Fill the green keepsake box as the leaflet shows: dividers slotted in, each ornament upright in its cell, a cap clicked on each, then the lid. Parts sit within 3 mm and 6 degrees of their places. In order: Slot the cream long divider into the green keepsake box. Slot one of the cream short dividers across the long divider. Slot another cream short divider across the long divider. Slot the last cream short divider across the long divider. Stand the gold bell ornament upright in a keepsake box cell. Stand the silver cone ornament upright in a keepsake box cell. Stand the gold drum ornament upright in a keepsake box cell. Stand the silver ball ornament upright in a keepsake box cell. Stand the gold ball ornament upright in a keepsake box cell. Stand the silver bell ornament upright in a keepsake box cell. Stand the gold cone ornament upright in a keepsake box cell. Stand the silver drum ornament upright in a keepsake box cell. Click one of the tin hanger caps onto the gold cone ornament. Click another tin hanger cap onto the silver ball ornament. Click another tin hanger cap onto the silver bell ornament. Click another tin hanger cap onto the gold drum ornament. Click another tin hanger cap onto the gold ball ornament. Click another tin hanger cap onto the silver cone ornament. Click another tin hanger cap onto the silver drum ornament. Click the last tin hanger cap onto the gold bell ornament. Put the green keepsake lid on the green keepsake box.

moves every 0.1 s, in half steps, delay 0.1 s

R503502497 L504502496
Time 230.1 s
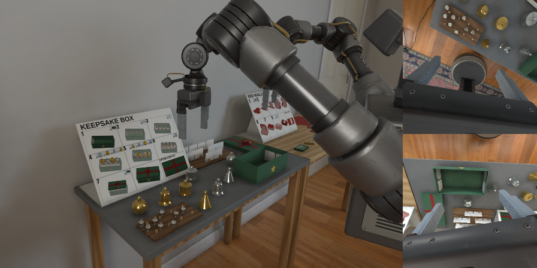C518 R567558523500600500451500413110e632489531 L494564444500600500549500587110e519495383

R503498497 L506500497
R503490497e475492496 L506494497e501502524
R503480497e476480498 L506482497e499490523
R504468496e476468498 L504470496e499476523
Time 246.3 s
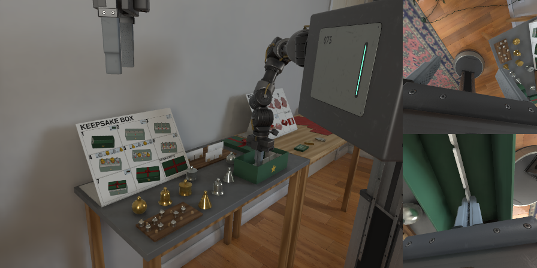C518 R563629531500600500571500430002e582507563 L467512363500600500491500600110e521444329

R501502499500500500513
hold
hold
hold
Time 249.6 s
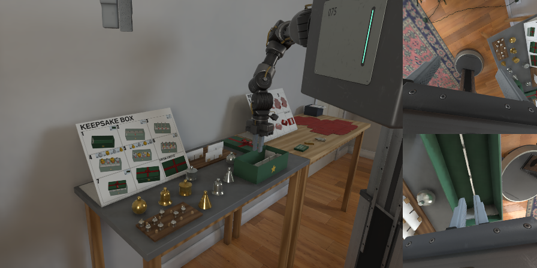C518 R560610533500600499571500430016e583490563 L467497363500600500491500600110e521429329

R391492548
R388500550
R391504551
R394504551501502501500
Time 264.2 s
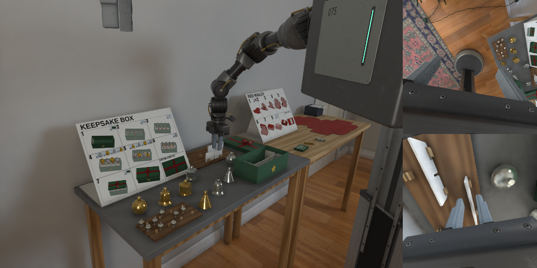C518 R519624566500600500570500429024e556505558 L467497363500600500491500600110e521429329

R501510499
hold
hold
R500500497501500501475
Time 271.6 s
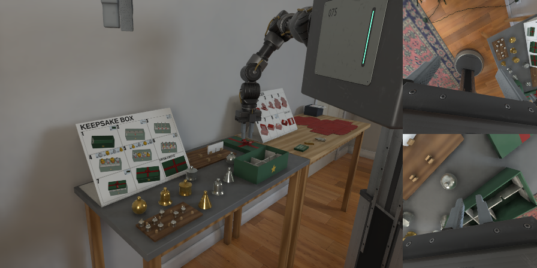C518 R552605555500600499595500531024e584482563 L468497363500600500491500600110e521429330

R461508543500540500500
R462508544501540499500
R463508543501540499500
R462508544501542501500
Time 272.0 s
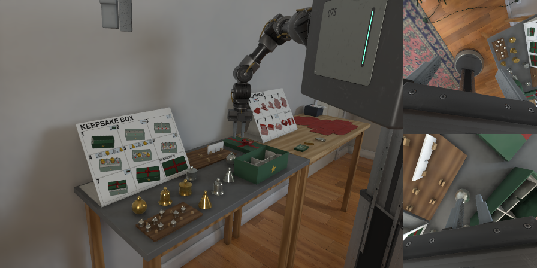C518 R543607565500600500600500499024e579486563 L467497363500600500491500600110e521429330

R462508541501542501500
R463506543500540500500
R463506543500540500500
R462508544500540500500
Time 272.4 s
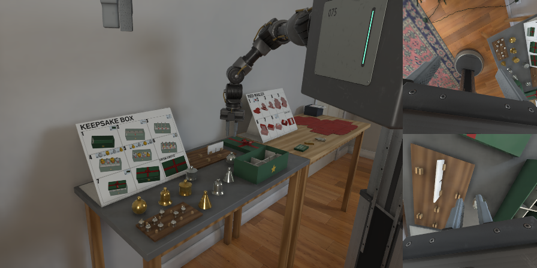C518 R536608573500600500596500473024e573490563 L467497363500600500491500600110e521429330

R461508543503542500500
R461508543503540500500
R465506539500538500500
R469506534500534500500
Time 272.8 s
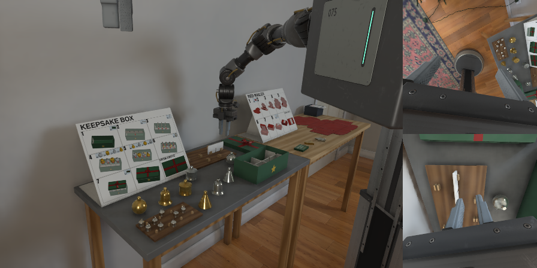C518 R528610582500600500585500447024e566496562 L467497363500600500491500600110e521429330

R477504525500526500500
R485502517501516501500
Re486500497
R500498500503502500500
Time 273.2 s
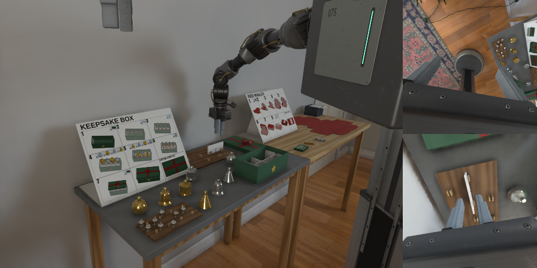C518 R522611589500600499572499430024e560500560 L467497363500600500491500600110e521429330

hold
hold
hold
R503508500
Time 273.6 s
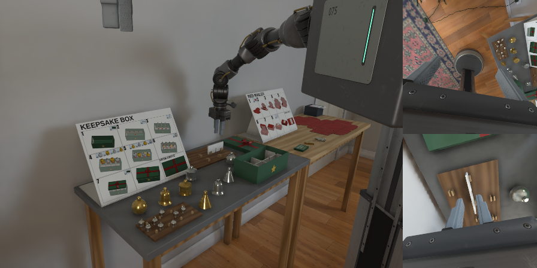C518 R522611590500600500570501429024e559499560 L467497363500600500491500600110e521429329

R503520500
R503540500
R503554500
R501560499500500500500
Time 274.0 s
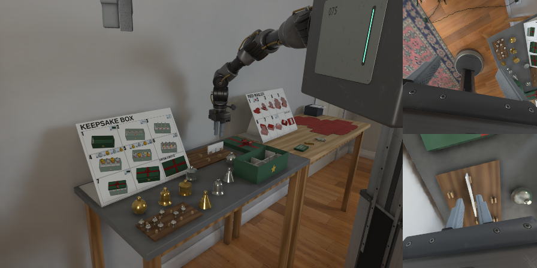C518 R522615590500600500570500429024e557502559 L467497363500600500491500600110e521429329

R501554499
R501540499
R501524499500500500500
R501510499
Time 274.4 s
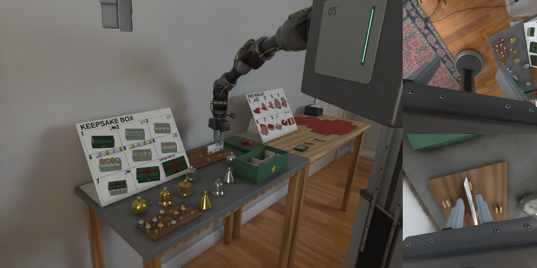C518 R522626590500600500570500429024e553511555 L467497363500600500491500600110e521429329

hold
hold
R500498497500500500475
hold
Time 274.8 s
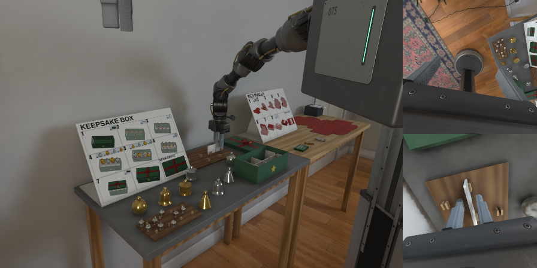C518 R522628590500600500570500429024e552513554 L467497363500600500491500600110e521429329

hold
hold
hold
hold
R501486499
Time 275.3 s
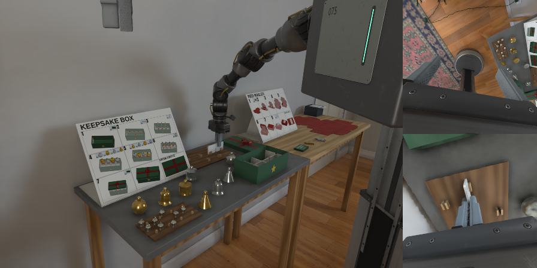C518 R522628590500600500570500429003e552513554 L467497363500600500491500600110e521429329

R501466499
R503436497
R507412493
R520414484500492500500
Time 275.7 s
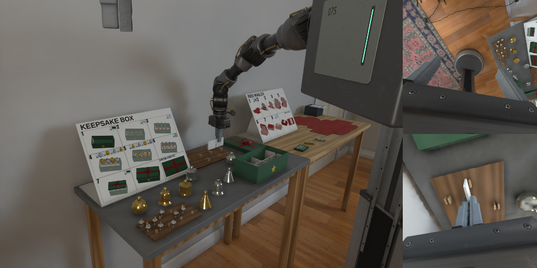C518 R522620590500600500570500429002e555507557 L467497363500600500491500600110e521429329

R532428475500480500500
R538454470500468500500
R538474470500462500500
R542488469499458499500
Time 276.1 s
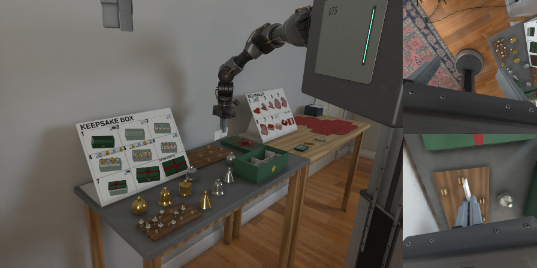C518 R528607585500600501580501441002e566494562 L468497363500600500491500600110e521429329

R546494467499458499500
R548498463499458501500
R549500462499458501500
R551500460500458500500
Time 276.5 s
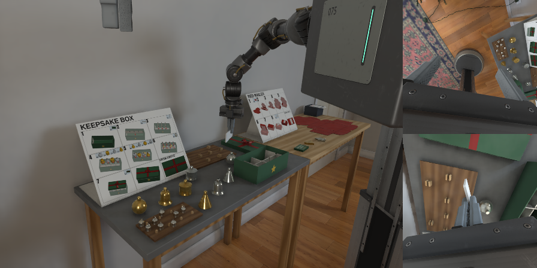C518 R537606579500600500594500467002e574489563 L467497363500600500491500600110e521429329

R551500463500460500500
R549500462500458500500
R551500460500458500500e528484501
R551500460500458500500e531486501
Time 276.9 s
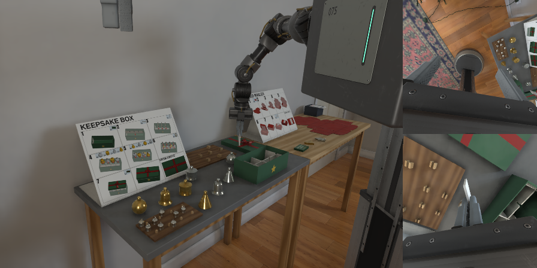C518 R547607571500600500600500496002e580484563 L467497363500600500491500600110e521429329

R551500463499458501500e527486499
R551498463499458501500
R552500462499458499500
R549500462500458500500
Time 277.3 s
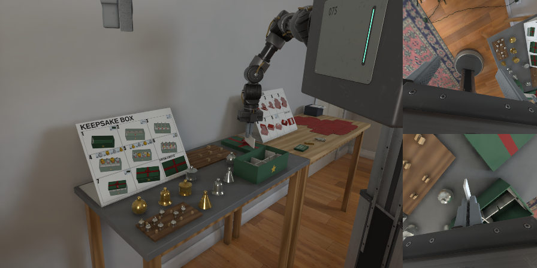C518 R557607564500600500597501525002e585481563 L467497363500600500491500600110e521429329

R549500462500458500500
R549500462500460500500
R552500462500460500500
R548500463500462500500
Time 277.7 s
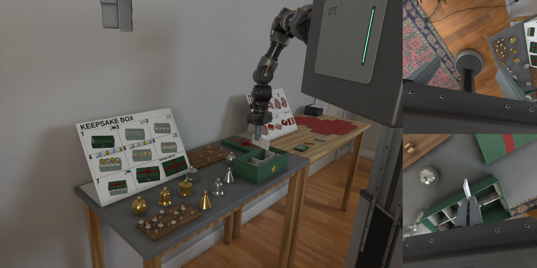C518 R567607557500600500585500552002e588478563 L467497363500600500491500600110e521429329

R543500467500464500500
R532500475500474500500
R519500485500484500500
R509500492500492500500
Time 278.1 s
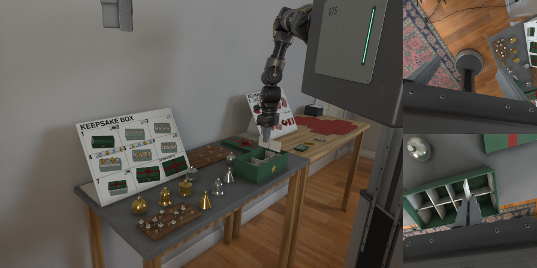C518 R575607551500600500572500570002e589477563 L467497363500600500491500600110e521429329

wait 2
R501498499
hold
R500506497
R500518497
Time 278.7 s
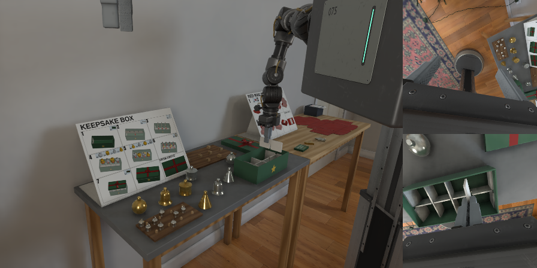C518 R575607551500600500570500571002e589477563 L467497363500600500491500600110e521429329

R501534499
R501548499500498500500
R501554499
R501550499500500500500
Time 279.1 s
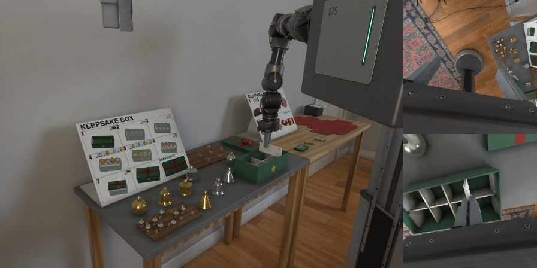C518 R575613551500600500570500571002e584482563 L467497363500600500491500600110e521429329

R501546499
R500548497
R500546497
R501536499
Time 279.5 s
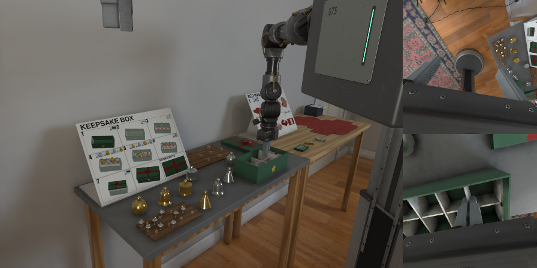C518 R575625551500600500570500571002e576492563 L467497363500600500491500600110e521429329

R501522499
hold
R500502497500500500514
hold
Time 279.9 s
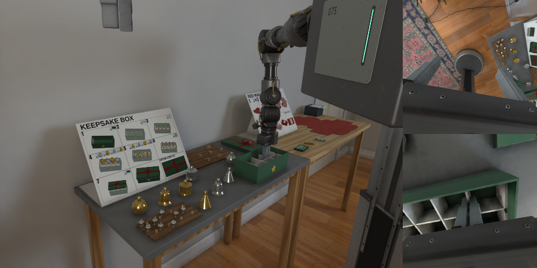C518 R576629551500600500570500571002e573497562 L467497363500600500491500600110e521429329

hold
hold
hold
hold
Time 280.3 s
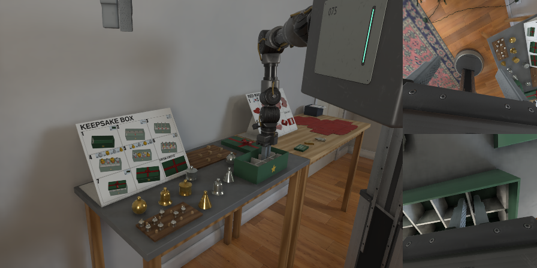C518 R575630550500600500570500571016e572497562 L467497363500600500491500600110e521429329

hold
hold
R501486499
R501468499
R501438499
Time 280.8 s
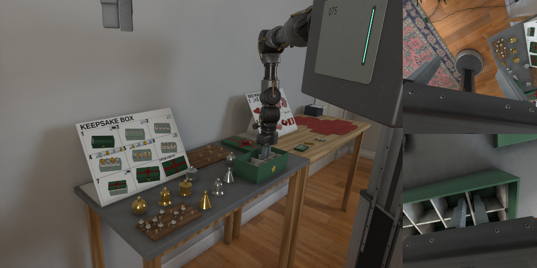C518 R576629550500600500570500571016e573497562 L467497363500600500491500600110e521429329

R501412499e552418506 Le500502503
R499394496
R489390488
R460418466
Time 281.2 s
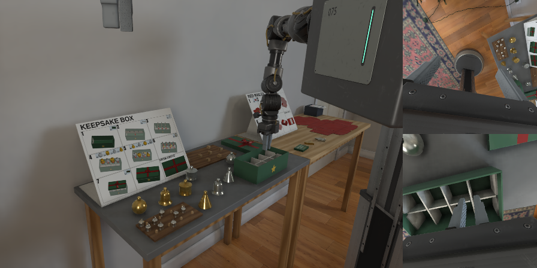C518 R575613550500600500570500571016e583481563 L467497363500600500491500600110e521429329

R431452444500500500511
R413486428
R406502424
R406510424
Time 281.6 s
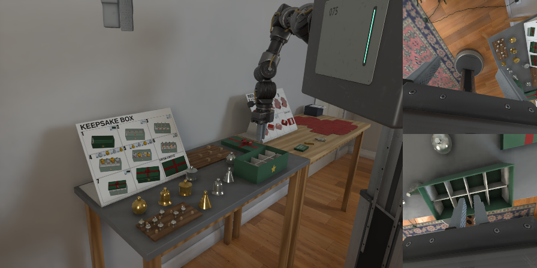C518 R564601541500600500570500571019e585476563 L468497363500600500491500600110e521429329

R406510424
R408508422
R408506422
R408508422
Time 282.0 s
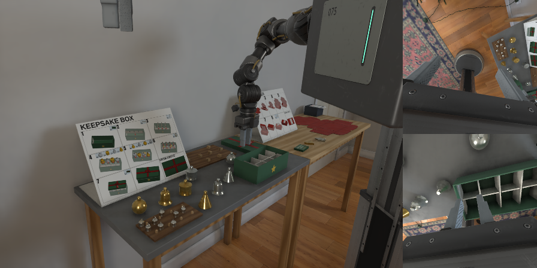C518 R545603526500600500570500571027e571491563 L467497363500600500491500600110e521429330

R406508421
R408508422e401564459
R408508422e398556450
R409508424e400548443
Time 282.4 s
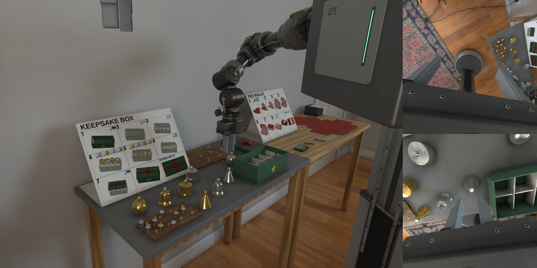C518 R525605511500600499570500571027e553506557 L467497363500600500491500600110e521429329

R409508424500502500500e404542439
R408508422
R409508424e406524426
R410506425e409510424
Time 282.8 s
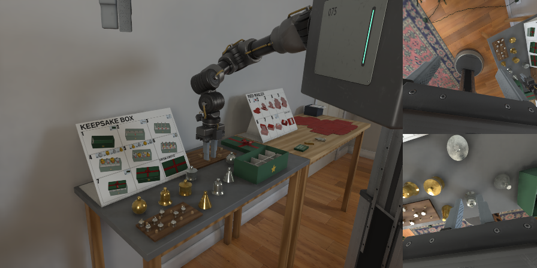C518 R506607495500600499571500571027e533514545 L467497363500600500491500600110e521429330

R409506424e412502418
R408508422e415498413
R410508425501500501500
R414506430
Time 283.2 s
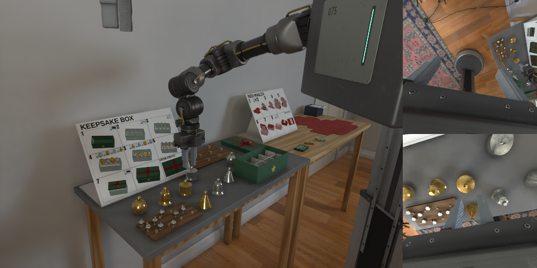C518 R487609480501600500571500571027e515515528 L467497363500600500491500600110e521429330

R426504436
R443502452
R466502469
R485500487
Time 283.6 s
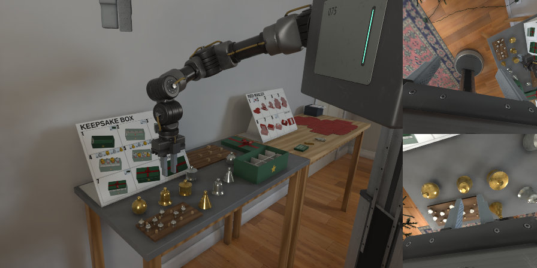C518 R473610468501600500571500571027e504517512 L467497363500600500491500600110e521429330

R496500496
hold
hold
hold
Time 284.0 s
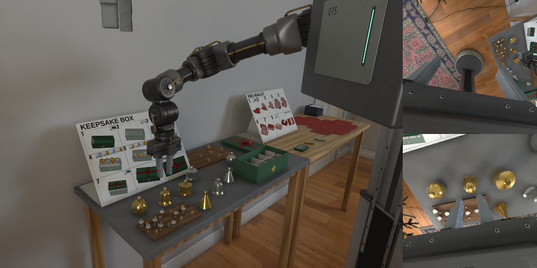C518 R469610466500600500571500571027e503517510 L467497363500600500491500600110e521429330

hold
R501512499
R501530501
R501554501
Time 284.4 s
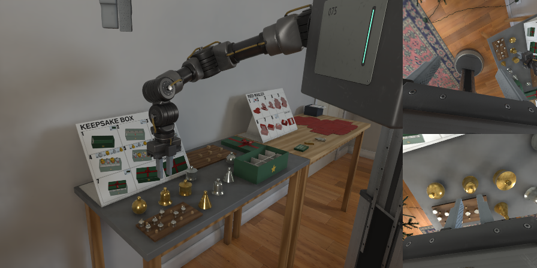C518 R469612466500600500571500571027e503517510 L467497363500600500491500600110e521429330

R501566501
R503558500
R501538499
R500518500
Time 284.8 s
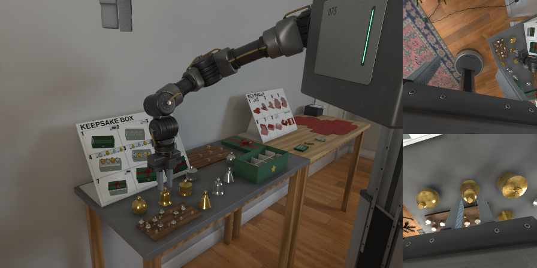C518 R469623466500600500571500571027e504524506 L467497363500600500491500600110e521429330

hold
hold
R503498500500500500472
R501500499
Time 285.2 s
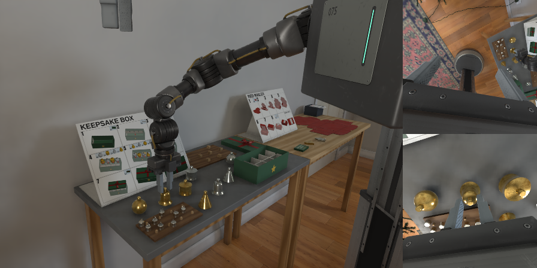C518 R469625466500600500571500571027e504525506 L467497363500600500491500600110e521429330

hold
hold
hold
hold
R503486500
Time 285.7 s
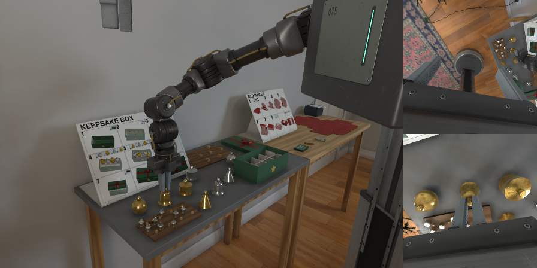C518 R469625466500600500571500571010e504525505 L467497363500600500491500600110e521429330

R504468502
R510438505
R519414512
R537404528500500500500e507434560
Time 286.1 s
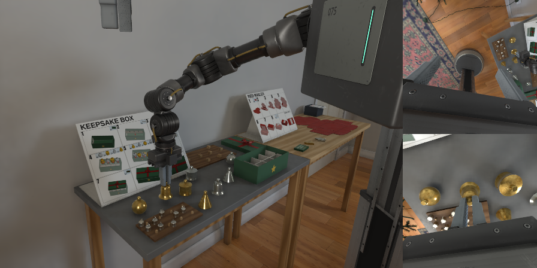C518 R470617467500600500571500571010e504522508 L467497363500600500491500600110e521429330

R555410541e513414573
R578430556e527424579
R593454566e547448585
R600478574e564478585
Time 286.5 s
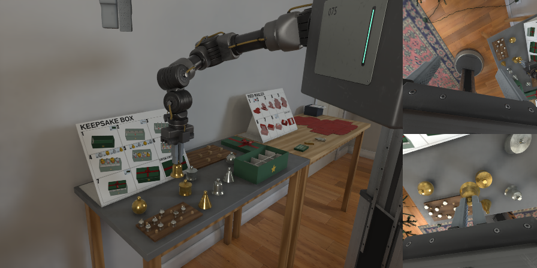C518 R482600476499600500571501571010e507508522 L467497363500600500491500600110e521429330

R600492574e573488583
R601502575
R600506574
R602506574
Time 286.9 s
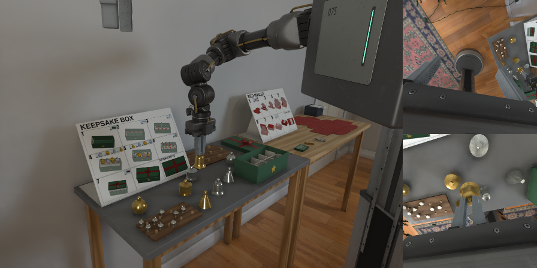C518 R499599489499600500571500571010e522504539 L467497363500600500491500600110e521429330

R602506574
R601506572
R598506572
R598504572
